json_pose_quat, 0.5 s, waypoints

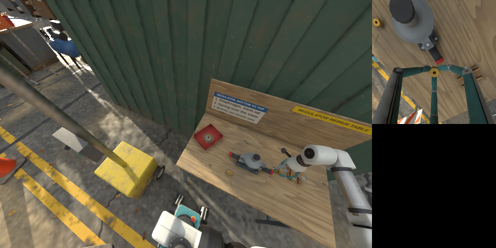R 544 -412 130, 0 0 -100, 42 -91 0, 22, tips 0 -16 198, 15 10 199, -15 9 199. Base. Camera 120 19 941, 52 25 -82, 42 -91 -1
{"arm": {"position": [0.544, -0.412, 0.130], "rotation": [0.002, -0.976, -0.217, -0.001], "gripper": 0.022, "thumb": [0.000, -0.016, 0.198], "index": [0.015, 0.010, 0.199], "middle": [-0.015, 0.009, 0.199]}, "base": [0.000, 0.000, 0.000]}

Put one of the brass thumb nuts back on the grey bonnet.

{"arm": {"position": [0.572, -0.345, 0.138], "rotation": [0.002, -0.876, -0.482, 0.002], "gripper": 0.007, "thumb": [0.000, 0.000, 0.193], "index": [-0.010, -0.005, 0.188], "middle": [0.009, -0.005, 0.189]}}
